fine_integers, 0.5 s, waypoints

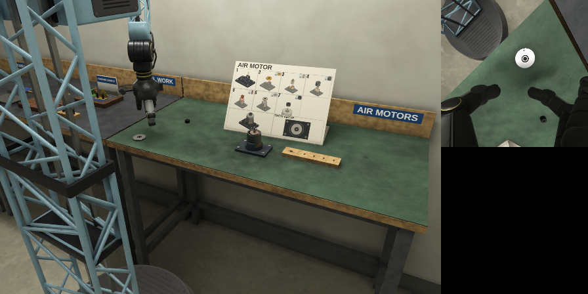R 412 140 87, 1 1 -100, 65 76 2, 51, tips 0 -39 162, 30 125 157, 0 36 163, -30 125 156. Camera -506 -778 625, 75 47 -47, 53 -85 -2
41242,14008,8662,10917,29367,253,5123,0,-3883,16219,3034,12456,15697,0,3570,16308,-3034,12493,15644

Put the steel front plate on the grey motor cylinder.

39492,20097,5348,10843,29475,18,5207,0,-3840,16083,3034,12528,15689,0,3611,16321,-3034,12463,15639
